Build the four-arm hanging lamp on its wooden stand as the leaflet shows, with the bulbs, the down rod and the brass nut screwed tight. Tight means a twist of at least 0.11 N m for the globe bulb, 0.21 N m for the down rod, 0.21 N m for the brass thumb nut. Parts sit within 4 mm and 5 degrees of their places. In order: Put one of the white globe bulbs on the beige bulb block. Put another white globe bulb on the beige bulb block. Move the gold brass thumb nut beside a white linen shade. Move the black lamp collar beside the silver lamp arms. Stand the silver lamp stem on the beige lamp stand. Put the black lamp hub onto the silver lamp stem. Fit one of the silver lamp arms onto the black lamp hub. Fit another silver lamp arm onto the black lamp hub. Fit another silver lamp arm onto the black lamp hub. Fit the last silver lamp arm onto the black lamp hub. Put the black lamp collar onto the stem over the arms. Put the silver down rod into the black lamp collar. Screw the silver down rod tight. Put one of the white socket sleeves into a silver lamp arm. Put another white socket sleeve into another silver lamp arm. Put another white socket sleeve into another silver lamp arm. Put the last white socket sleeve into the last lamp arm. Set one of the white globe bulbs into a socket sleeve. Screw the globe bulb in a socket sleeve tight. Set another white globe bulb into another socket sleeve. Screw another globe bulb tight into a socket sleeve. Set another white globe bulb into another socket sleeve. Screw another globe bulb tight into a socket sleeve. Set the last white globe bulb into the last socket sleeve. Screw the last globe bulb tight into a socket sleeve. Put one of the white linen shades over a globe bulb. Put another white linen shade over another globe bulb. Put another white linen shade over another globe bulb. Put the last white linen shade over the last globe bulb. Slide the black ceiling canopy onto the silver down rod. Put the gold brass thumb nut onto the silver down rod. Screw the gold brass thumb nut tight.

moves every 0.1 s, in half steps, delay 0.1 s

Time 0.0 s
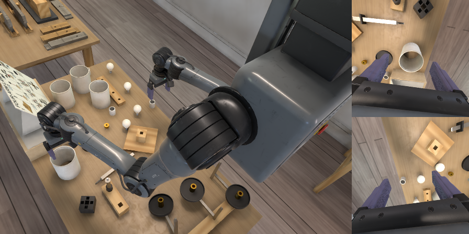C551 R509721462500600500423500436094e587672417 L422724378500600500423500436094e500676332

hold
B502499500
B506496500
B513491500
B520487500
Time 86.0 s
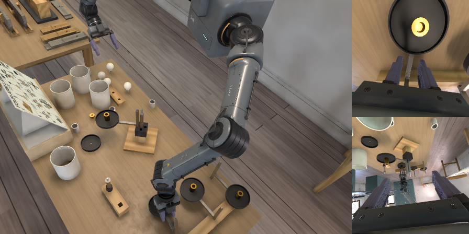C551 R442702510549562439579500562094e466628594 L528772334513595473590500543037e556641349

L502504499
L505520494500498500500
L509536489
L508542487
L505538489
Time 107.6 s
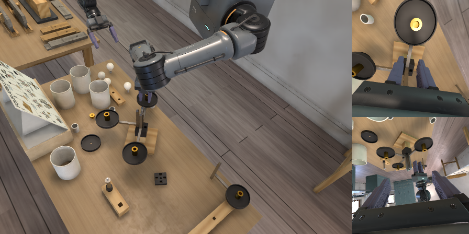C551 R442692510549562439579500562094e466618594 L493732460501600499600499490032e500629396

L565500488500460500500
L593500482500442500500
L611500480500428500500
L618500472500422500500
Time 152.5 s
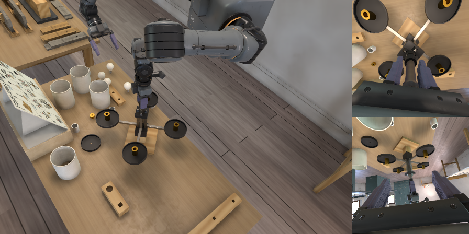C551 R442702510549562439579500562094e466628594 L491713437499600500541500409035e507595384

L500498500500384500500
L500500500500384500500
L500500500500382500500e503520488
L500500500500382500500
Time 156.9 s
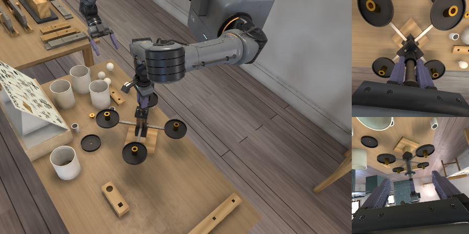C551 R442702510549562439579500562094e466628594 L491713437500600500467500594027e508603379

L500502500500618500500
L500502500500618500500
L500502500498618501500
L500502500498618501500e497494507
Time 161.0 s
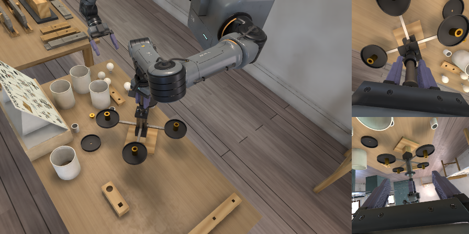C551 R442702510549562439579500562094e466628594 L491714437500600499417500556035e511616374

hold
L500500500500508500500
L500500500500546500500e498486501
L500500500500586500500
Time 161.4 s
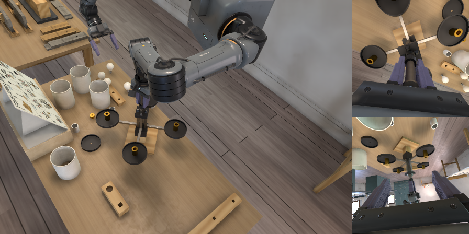C551 R442702510549562439579500562094e466628594 L491714437499600499422500562027e510615374

L500500500499604498500
L500500500499606498500
L500500500499606498500e494478509
L500500500499608498500
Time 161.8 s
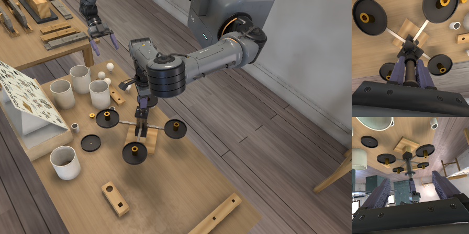C551 R442702510549562439579500562094e466628594 L491714437500600500487500599027e510611375

L500500500500608500500
L500500500500606500500
L500500500500608500500e495476511
L500500500500608500500
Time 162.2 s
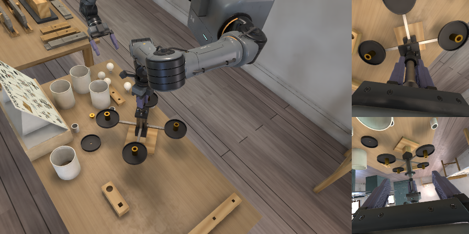C551 R442702510549562439579500562094e466628594 L491714437500600500564500577027e509607377

L500500500500608500500
L500500500500606500500
L500500500498608501500e493476517
L498500501500608500500
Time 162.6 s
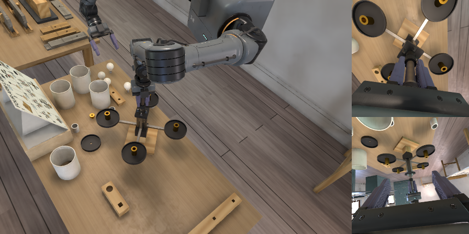C551 R442702510549562439579500562094e466628594 L491714437500600500600500506028e508602379

L500500500499602498500
L499500498500594500500
L498500501500588500500
L500500500500580500500
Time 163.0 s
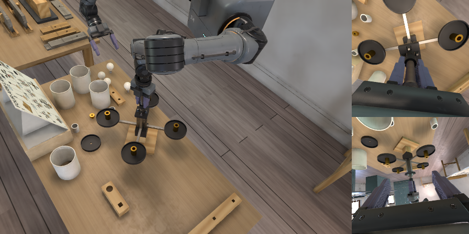C551 R442702510549562439579500562094e466628594 L491714437500600500578500437028e507599382

L500500500500572500500e496482515
L500500500500560500500
L500500500500536500500
L500500500499514498500
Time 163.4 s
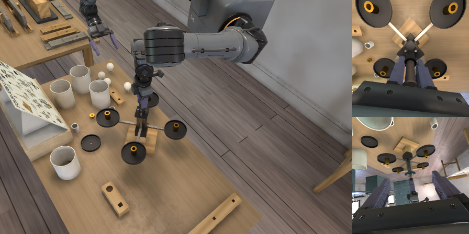C551 R442702510549562439579500562094e466628594 L491714437499600500539500408027e507596384

hold
hold
L500500500500496500500
L500500500500492500516
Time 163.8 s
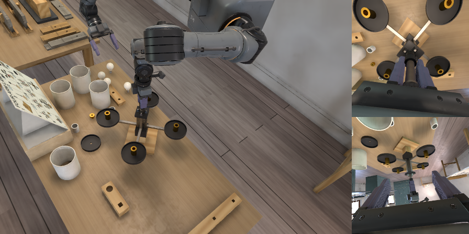C551 R442702510549562439579500562094e466628594 L491714437500600499537500407027e507596384

L500500500500492500500
hold
hold
hold
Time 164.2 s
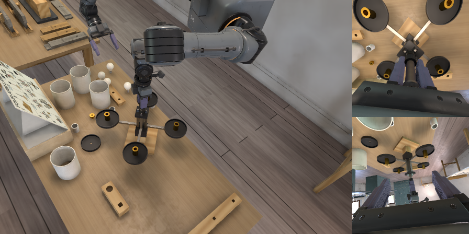C551 R442702510549562439579500562094e466628594 L491714437500600500541500409028e507596384

hold
hold
hold
R489522515509488509500 L500468500500490500500
R477548534519476516462 L500436500500478500500
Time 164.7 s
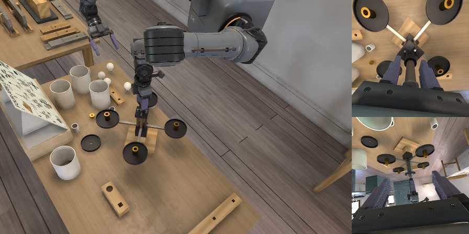C551 R442703510549563440578500563094e465627592 L491713437500600500542500409043e508594383

R463572548527464527500 L499416498500472500500
R453592565531456537500 L500414500498468501540
R446602576531450544500 L499414498498456504540
R442604576529446551500 L501424492495442506540e532448497
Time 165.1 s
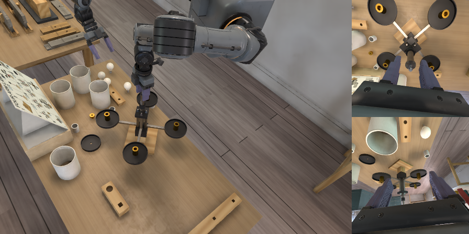C551 R433720522545583468557500582069e457626578 L491695437499600499562500421043e515583380

R438604574525446556500 L510452473490428507540
R435602574521446556500 L521484453486420508534
R434602572514446557500 L528506440485418506500
R433600568508446559500 L533512432482416503500
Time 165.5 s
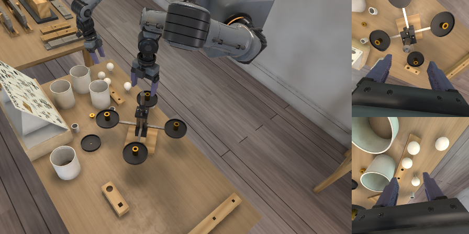C551 R420743538515599497519501598056e457630577 L494686430496599489594500466084e519579378

R435598564501448560500 L534514431483416500500e507504490
R434596559494448561500e537552548 L537514432482416498500
R441588555490452554500e544566545 L537512432483418497500
R447574550488458548500e540568528 L537512434485418493500
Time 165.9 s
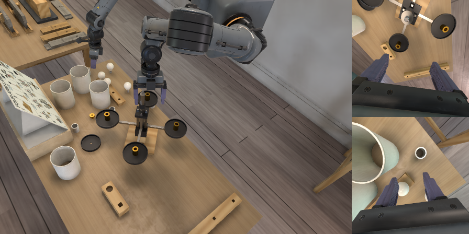C551 R405764552474596494479501598056e464641585 L501689414507597477596500529094e521580374

R460554536490468537500 L537512434486418490500
R475532520490478524500 L538512436486418488500
R487516509495488513500 L537512439488418487500
L538512440491418487500
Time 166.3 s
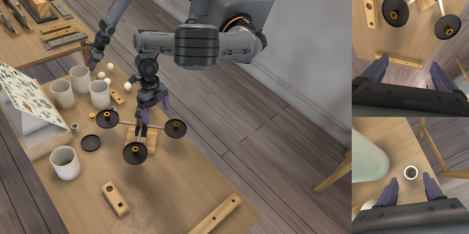C551 R398774559456587480459500591056e468650586 L509692400529593479559499581094e527586366

L537510442494418485500
L536512444496418484500e551526458
L536512447498418484500
L533510447503418483500
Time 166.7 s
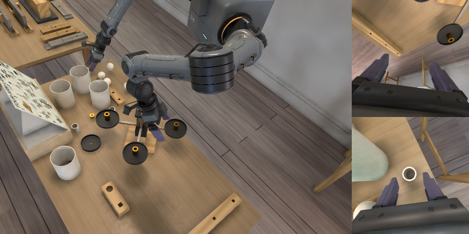C551 R398775559455587480458500591056e468650586 L518695387548588500499500600094e539593355

L530512446506418484500
L529512447506418484500
L527512449508420487500
L526512447511420487500
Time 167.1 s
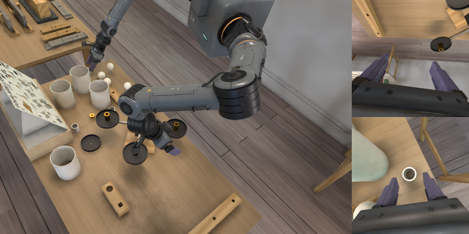C551 R398774559455587480458500591056e468650586 L524697376547581535440500580094e556602347

L523510446513418491500e588536481
L520510446514418492500
L518512446515418494500
L516512444518418497500
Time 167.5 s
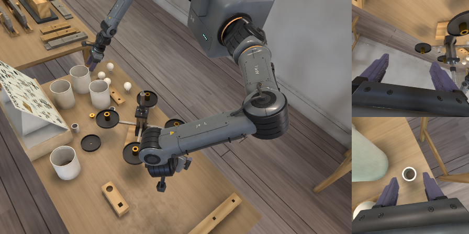C551 R398775559455587480458500591056e468650586 L529699364520573566404500529094e577611343

L514512441516420501500
L514510441514424502500
L512508452511440502500
L507504465507460503500e558518515
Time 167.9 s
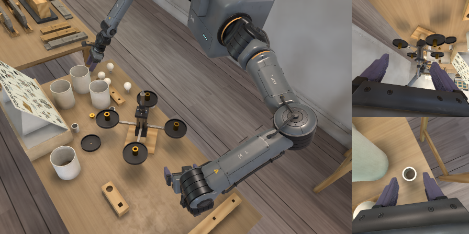C551 R398775559455587479458500591056e468650586 L532702351477564573405500470094e598620346

L502502482504480502500e529504509
L501502494501494502500e510498503
hold
hold
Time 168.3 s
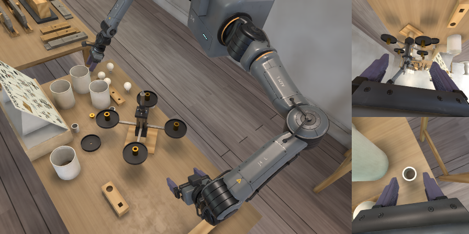C551 R398775559455587479458500591056e468650586 L533702347467562571409500458094e602621347

R489516495 L498500501500500500500
R480532490498500501500
R480538485
R484534492
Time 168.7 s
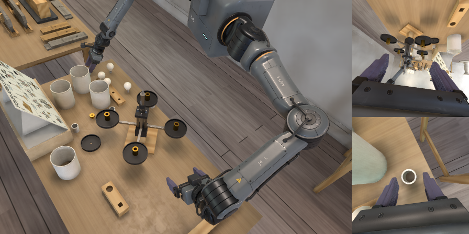C551 R395779557454586479458500591056e468657579 L532702348467562571409500458094e602621347

R489518495500500500500
hold
hold
R500500500500500500460
